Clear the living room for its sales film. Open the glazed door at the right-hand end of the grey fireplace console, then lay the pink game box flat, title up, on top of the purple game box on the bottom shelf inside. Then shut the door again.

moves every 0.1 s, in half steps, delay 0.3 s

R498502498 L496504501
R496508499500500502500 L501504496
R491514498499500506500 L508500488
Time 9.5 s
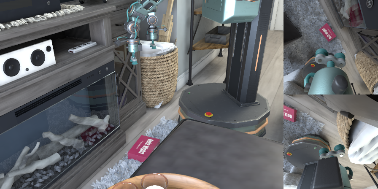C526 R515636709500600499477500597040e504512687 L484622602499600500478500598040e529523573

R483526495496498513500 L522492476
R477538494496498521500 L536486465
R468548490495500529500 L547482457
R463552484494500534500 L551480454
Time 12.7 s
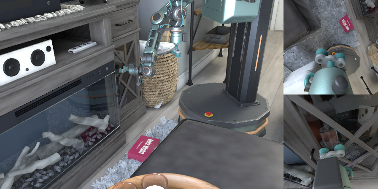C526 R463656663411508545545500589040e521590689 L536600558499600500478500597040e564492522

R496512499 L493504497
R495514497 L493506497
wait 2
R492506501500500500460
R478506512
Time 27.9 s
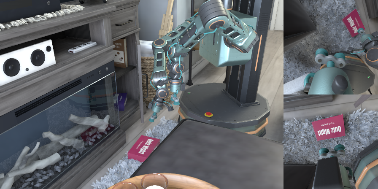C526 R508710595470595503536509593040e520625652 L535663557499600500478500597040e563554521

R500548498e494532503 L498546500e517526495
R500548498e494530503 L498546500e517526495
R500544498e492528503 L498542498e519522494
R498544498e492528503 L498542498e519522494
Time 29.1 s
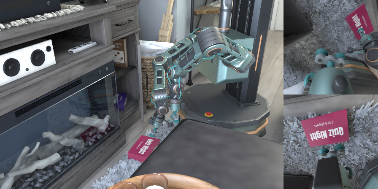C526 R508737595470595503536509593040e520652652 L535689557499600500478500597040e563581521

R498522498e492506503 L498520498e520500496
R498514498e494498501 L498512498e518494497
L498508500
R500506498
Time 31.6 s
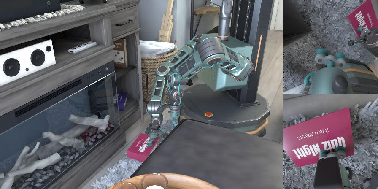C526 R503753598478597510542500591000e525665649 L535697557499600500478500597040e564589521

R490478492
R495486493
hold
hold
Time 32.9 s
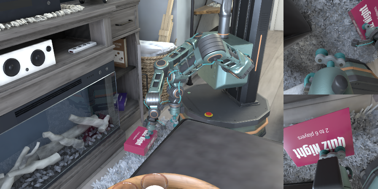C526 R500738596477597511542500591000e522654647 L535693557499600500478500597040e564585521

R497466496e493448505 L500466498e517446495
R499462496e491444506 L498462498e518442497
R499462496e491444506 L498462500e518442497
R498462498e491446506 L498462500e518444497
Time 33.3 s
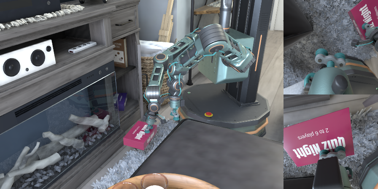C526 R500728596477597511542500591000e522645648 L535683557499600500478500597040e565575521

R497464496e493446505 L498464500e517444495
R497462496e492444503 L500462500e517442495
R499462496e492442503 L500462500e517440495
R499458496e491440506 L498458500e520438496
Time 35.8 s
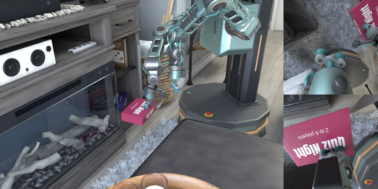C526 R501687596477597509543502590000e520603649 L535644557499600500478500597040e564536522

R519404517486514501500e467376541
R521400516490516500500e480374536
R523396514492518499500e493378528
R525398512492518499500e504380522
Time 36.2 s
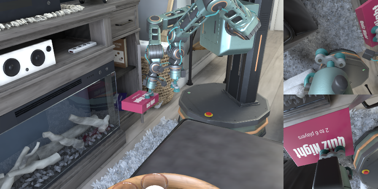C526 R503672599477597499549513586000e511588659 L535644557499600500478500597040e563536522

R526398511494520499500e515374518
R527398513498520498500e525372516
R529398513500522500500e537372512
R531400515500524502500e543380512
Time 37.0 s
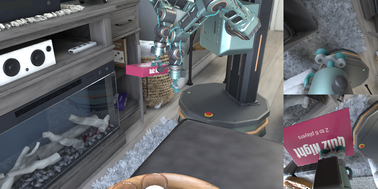C526 R516628607479597494571520567000e513544670 L535644557499600500478500597040e563536522

R541414537513534504500e584394517 L468522534509504502500
R544420541513534506500e595398517 L454532551511506502500
R543434547515534505500e595410517 L440538564515508503500
R542446551517534505500e581430518 L434542571517508503500
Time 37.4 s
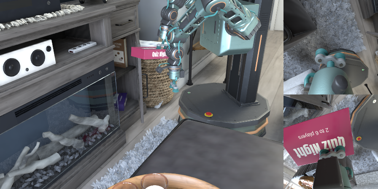C526 R524607613478598501584518552000e524524673 L533645559499600502479498598040e562537522

R538458554518534507500e570442516 L430544576517508505500
R537468556520534509500e576444515 L427544576517508505500
R535480559520532509500e568454514 L426542574519508505500
R533490559520530507500e551466513 L428542574519508505500
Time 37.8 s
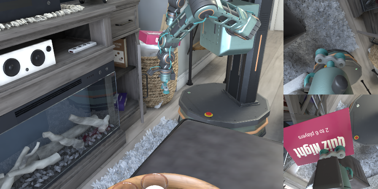C526 R534593624477596515594518530000e538509677 L522652572497599512484488598040e552545528

R525498550517526505500e537476512 L426544574517508505500
R520500541515520505500e530480509 L426546574517508505500
R513502528511514504500e528484507 L426544574517510505500
R507502515509510502500e523484506 L429544576517510505500
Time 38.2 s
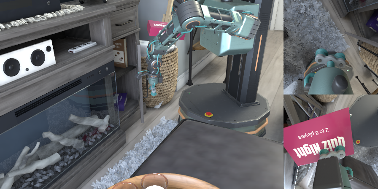C526 R542588637477592532597521509000e546502679 L506661589496597525491475596040e541557537

R501502506e523486504 L429544578517510505500
Re523486506 L429546580518510507500
R498500498504500499500 L435546581518510507500
L444546583517512505500
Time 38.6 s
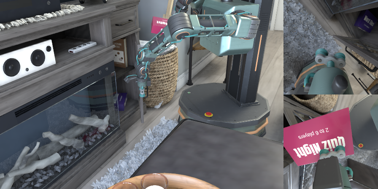C526 R545588644479589540597523499000e547502680 L491670605495593537499463593040e534571549

R499500496504500499500 L463546586515514505500
L483542582513514506500
R498500498504502499500 L507530560511510504500
L525520534506506501500
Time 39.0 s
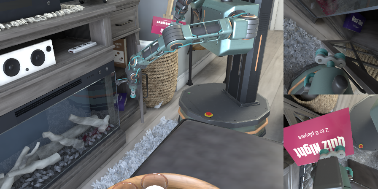C526 R545588645479589540597523499000e548502680 L478679623496587549508452587040e530587565

L533510516
R500502498 L538506507
L541504501
L545506500
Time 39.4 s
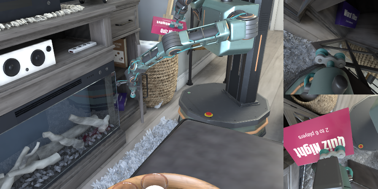C526 R545588645480589541597522499000e548502679 L480684636498583556516445582040e530595573

L547506504
L554506506
L559506510e502470467
L563504513e502474469
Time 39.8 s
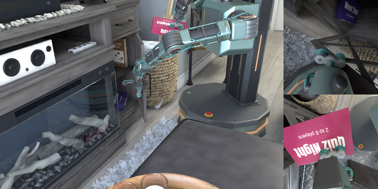C526 R545588644480589541597522499000e547502679 L489685637498583556516445582040e530592567

L566504516500502500500e502480475
L565506521e501480484
L564506527
L564506529500500500500
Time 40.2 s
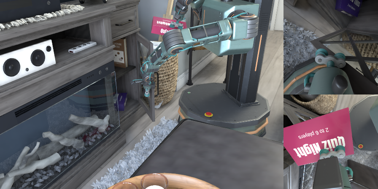C526 R545588644480589541597522499000e547502679 L503685639498583556516445582040e531590562

L560506530
L557504532
L551504533
L545504533
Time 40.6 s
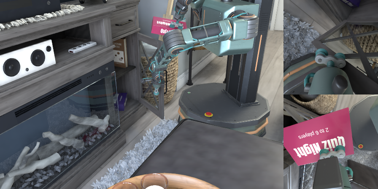C526 R545588645480589541597522499000e547502679 L517686645498583556517445582040e531590561

L538506530
L534506528
L529504527
L525504526
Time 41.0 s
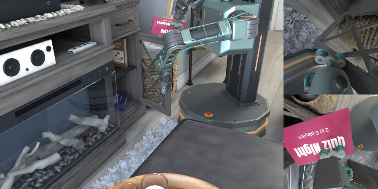C526 R545588645480589541597522499000e547502679 L529686651498583556517445582040e530591565

L522504522
L520504521e499500514
L518504519
L516504519
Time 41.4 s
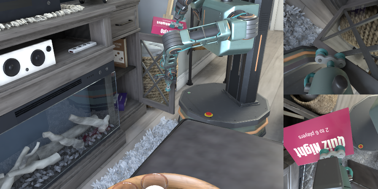C526 R545588645480589541597522499000e547502679 L536686657498583556517445582040e530593570

L513504518
L511504516
L511504516
L511504514
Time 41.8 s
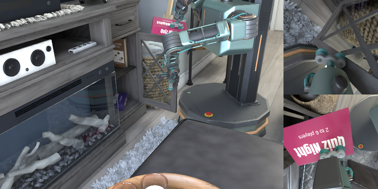C526 R545588644480589541597522499000e547502679 L540686662498583556517445582040e530595573

L508504511
L506504509
L503504508
L503502506
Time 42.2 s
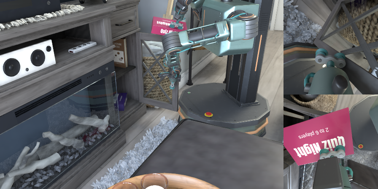C526 R545588645480589541597522499000e547502679 L543686665498583556517445582040e530596576

L503502504
hold
hold
L498504500
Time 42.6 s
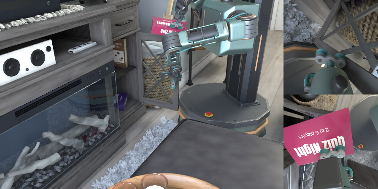C526 R545588645480589541597522499000e547502679 L544686666498583556517445582040e530596577

hold
hold
R498498498
L500504502
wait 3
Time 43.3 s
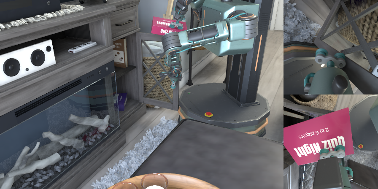C526 R545588645480589541597522499000e548502679 L544686667498583556517445582040e530596577

L499500492
L499496482
L500488467
L501480451
L502472433
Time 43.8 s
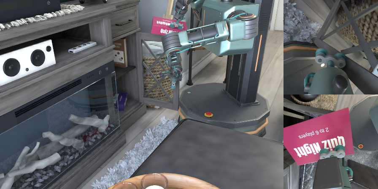C526 R545588645480589541597522499000e548502679 L544686666498583556517445582040e530596577

L502468422
L502464412e512448419
R497500496 L504462408e518444409
R497508492502502500500 L503460406e525436414
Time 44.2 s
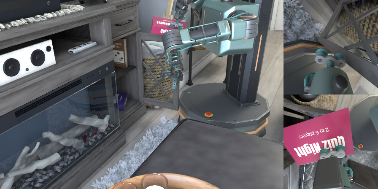C526 R545588645480589541597522499000e548502679 L545681656498583556517445582040e530590567

R494520489500504500500 L501460404e533434413
R487538484498508502500 L503460404e544436407
R481552475496512503500 L503460406e553438409
R478572467492516503500 L503462406e563438409
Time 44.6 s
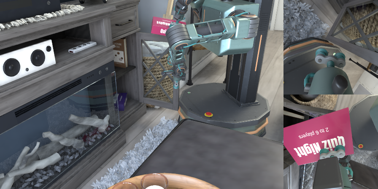C526 R545589644480589541597522499000e547502679 L546672636498583556517445582040e534580548

R473588464491518506500 L501462404e572438416
R471598463489520506500 L501460404e583436418
R471602463489520506500 L501460404e593440420
R472604467489518506500 L504462408e600446427
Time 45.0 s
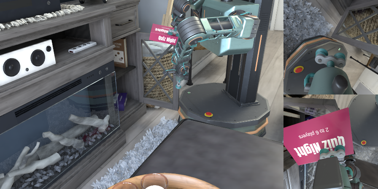C526 R542600639483591538597523489000e539509673 L547663615498583556517445582040e545569527

R472606471489516506500 L502464412e602452437
R471606475491516504500 L501470427
R469606477491514504500 L499478441
R472606481491512506500 L499488460
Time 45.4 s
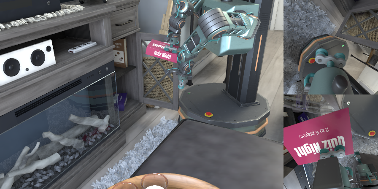C526 R536622632484594531593525473000e528524664 L548653594497583556517445582040e564558510

R473608485491510506500 L498494476
R472610491493508505500e468584490 L498498488
R471608497494506503500e465592500
R472608501494504503500e469596508
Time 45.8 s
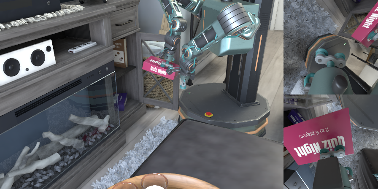C526 R530645627484596524589525462000e521540657 L548647581498583556517445582040e578554503

R472610505497502505500e471598518
R472610513499498504500e477590520
R471608520499492504500
R470604526501488504500
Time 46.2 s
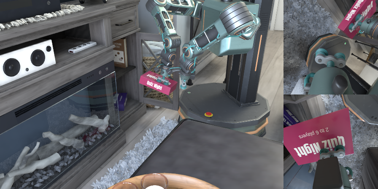C526 R525668626482597518587524456000e513563657 L549646579498583556517445582040e579553502

R470602534503484504500
R467598543505478503500
R466594549506472501500
R467582553508468501500
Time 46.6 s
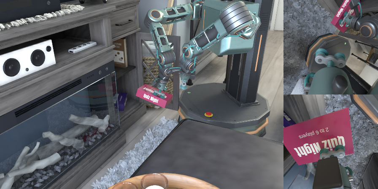C526 R518691630478597514588526460000e510584660 L549646579498583556517445582040e579553502

R467568555510464500500
R469552554510462500500
R471540552512464500500
R472530550514464497500
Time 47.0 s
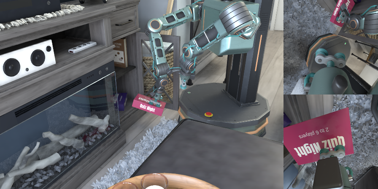C526 R512711640474596512594528479000e510597664 L548646579498583556517445582040e579553502

R474522547514464497500
R476516545512464498500
R477510543512464498500
R477506541514466497500
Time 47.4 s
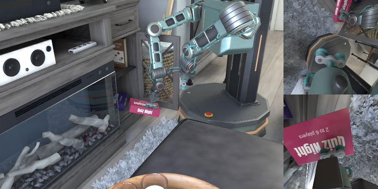C526 R506720651471595510596528509000e510601668 L548646579498583556517445582040e579553502

R477502539514466497500
R477498539512466498500
R478496537512466498500
R478492535511466496500
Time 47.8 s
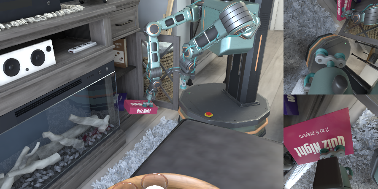C526 R501722661471595509590524537000e508600671 L548646579498583556517445582040e579553502

R478490535513464496500
R478486535514464497500
R477486531512466498500
R477482529511466496500
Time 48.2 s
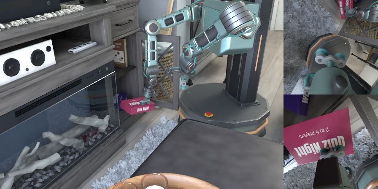C526 R496721669472596509577517562000e507596673 L548646579498583556517445582040e579553502

R479482528511468496500
R482484524510472498500
R485490519508478499500
R490494512506486499500
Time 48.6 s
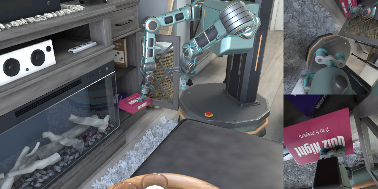C526 R492717676474596509557508581000e506592673 L548646579498583556517445582040e579553502

R491496508502492502500
R494498503500496502500
hold
hold
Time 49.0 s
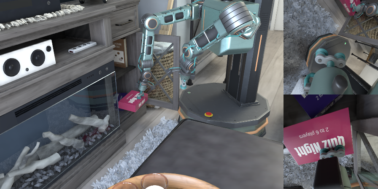C526 R489714680475596510543502590000e505589673 L548646579498583556517445582040e579553502

R500504500
R498504500
R488504510501504504500e500480490
R463504529503512506500e504486479
R439500546506518509500e506490477
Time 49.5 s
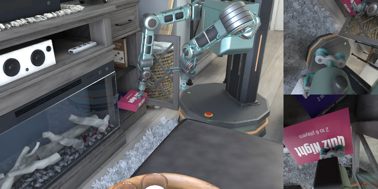C526 R489714681475596509541502591000e505588673 L548646579498583556517445582040e579553502

R431496545504518511500e507492474
R449496530504514509500e506490477
R474498513e503480483
Re500474490
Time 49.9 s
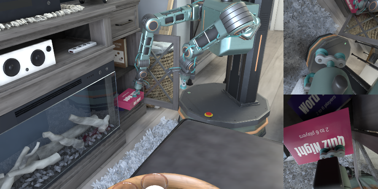C526 R480714688473595514550501587000e506590671 L548646579498583556517445582040e579553502

hold
hold
hold
hold
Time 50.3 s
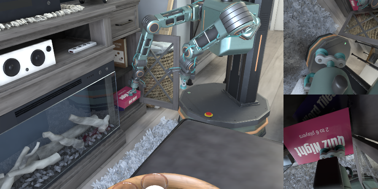C526 R475713691472595516553501585000e507592670 L548646579498583556517445582040e579553502

hold
R498504500
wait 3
R491504504
R482504511
R471506520501500504500
R466508525
R464512525
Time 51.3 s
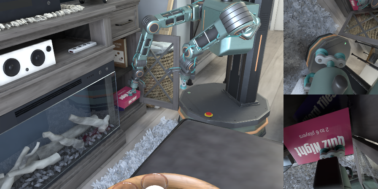C526 R474713691472595516553501585000e507592670 L548646579498583556517445582040e579553502

R469514520503500504500
R480514514
R489516508500500502530
R494514503
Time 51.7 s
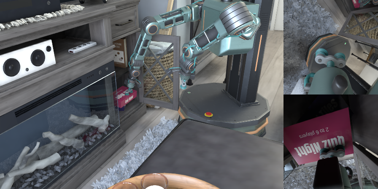C526 R467715697472595516553501585000e506595675 L548646579498583556517445582040e579553502

hold
hold
R498504498
hold
